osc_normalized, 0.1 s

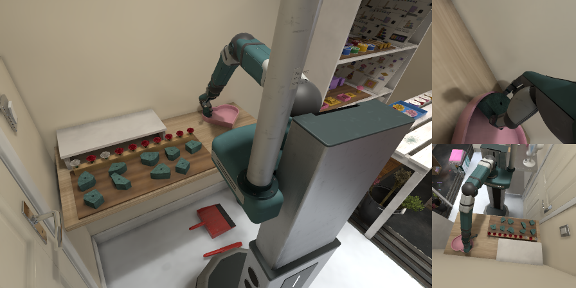R 771 -68 45, 8 -27 -96, 97 26 1, 33, tips 15 14 124, 15 80 125, 6 44 71. Base. Camera -331 417 734, 70 -36 -61, -41 -91 6

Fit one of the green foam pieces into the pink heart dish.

[0.000, 0.000, 0.000, 0.000, 0.000, 0.000, 0.26, -0.001, -0.015, 0.000, 0.000, 0.013, 0.000, 0.000, 0.000, 0.000, 0.000, 0.000, 0.000]
